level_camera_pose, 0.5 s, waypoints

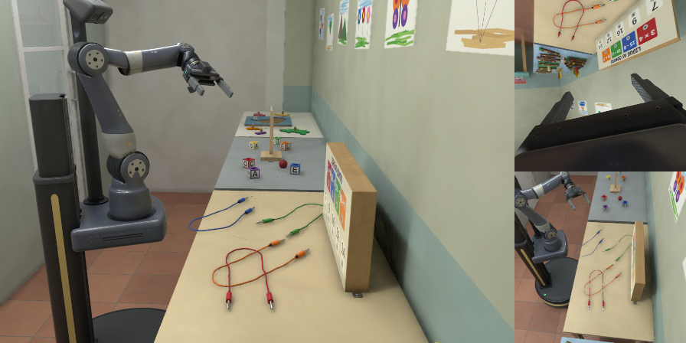R -133 170 1466, 56 50 -66, 70 14 70, 110. Base. Camera 612, 0 29 96, 100 -1 0
R467542617556550434570514570110 B500500500

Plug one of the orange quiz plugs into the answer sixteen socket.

R467551617556550434570514570110
